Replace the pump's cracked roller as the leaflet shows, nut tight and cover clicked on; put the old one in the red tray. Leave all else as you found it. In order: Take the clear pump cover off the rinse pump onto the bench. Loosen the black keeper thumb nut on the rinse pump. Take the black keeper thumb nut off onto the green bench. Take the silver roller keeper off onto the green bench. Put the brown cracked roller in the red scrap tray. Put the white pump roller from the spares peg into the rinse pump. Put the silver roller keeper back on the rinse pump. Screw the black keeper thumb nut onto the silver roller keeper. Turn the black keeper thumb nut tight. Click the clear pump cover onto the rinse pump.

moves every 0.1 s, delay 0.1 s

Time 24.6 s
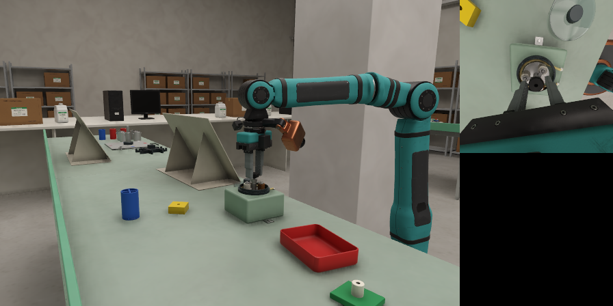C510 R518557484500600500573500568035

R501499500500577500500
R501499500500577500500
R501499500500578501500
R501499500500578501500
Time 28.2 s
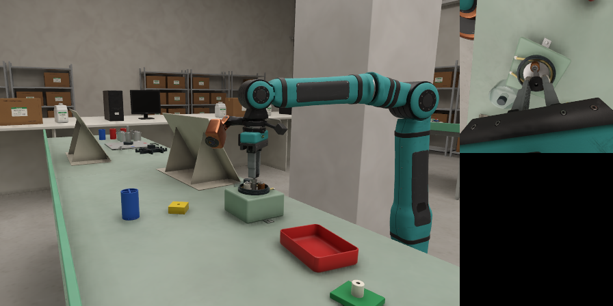C510 R518557484500600500469500405025

R501499501500422500500
R501499501500422500500
R501499501500422500500
R501499501500422501500
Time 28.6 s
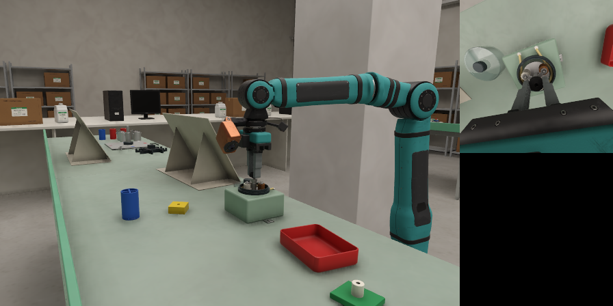C510 R518557483500600500550500413025

R501499501500423501500
R501499501500423501500
R501499501501423500500
R501499501501422500500
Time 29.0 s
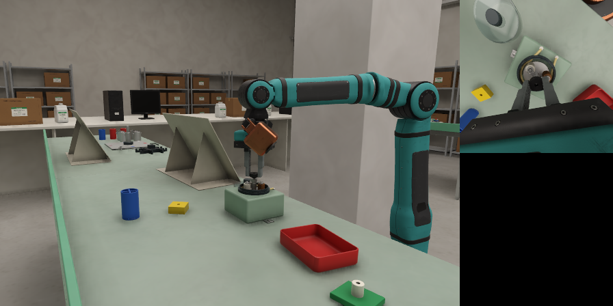C510 R518557483500600500598500478025

R501499501501422500500
R501499501500422500500
R501499501500423500500
R501499501500426500500
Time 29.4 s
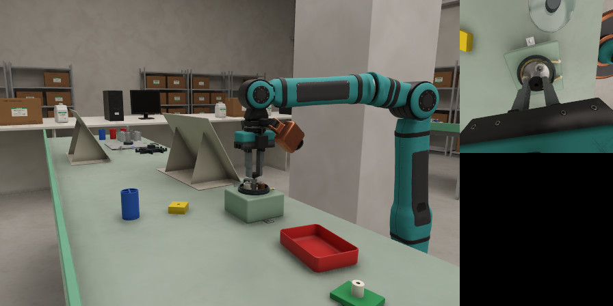C510 R518557483500600500581500558025

R501499501500446500500
R501500501500468500500
hold
hold
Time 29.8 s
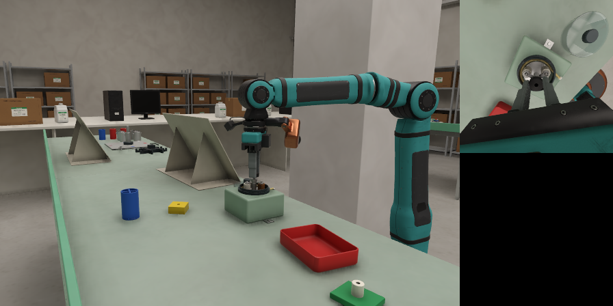C510 R518557484500600500529500596025

hold
hold
R501500501500524500510
R501500501500547500500
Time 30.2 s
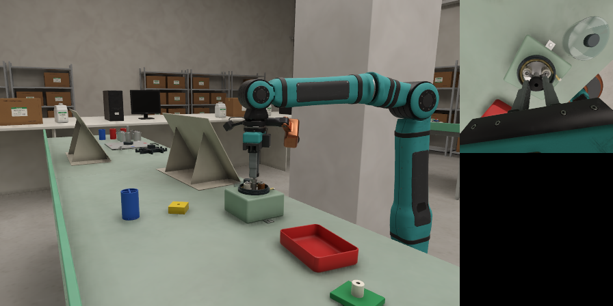C510 R518557484500600500525500597025

R501499500500567500500
R501498500500575500500
R501498500500577500500
R501499500500577501500
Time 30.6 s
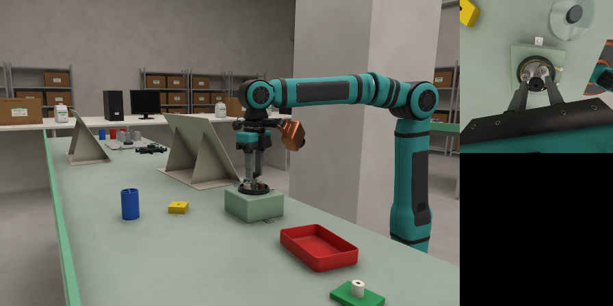C510 R518557484500600500573500568035

R501499500500577501500
R501499500500577501500
R501499500499578501500
R501499500499578501500
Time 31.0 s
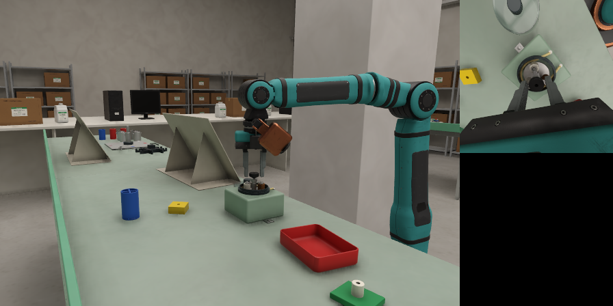C510 R518557484500600501600500491035

R501499500499578501500
R501498500500577500500
R501499500500577500500
R501499500500577500500
